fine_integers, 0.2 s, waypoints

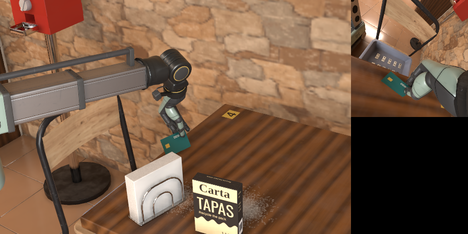R 289 689 55, 39 6 -92, -88 31 -36, 0, tips 16 38 123, 22 49 125, 4 50 123, -13 47 122. Camera 1129 -409 867, -54 69 -48, 81 58 -7
28884,68886,5468,-16442,22271,-2678,0,1620,3820,12350,2170,4923,12520,445,5043,12345,-1253,4665,12194

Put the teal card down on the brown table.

31133,69017,4873,-16030,21090,-4611,0,1850,4941,11944,2048,4174,12217,466,4715,12206,-1254,4661,12195
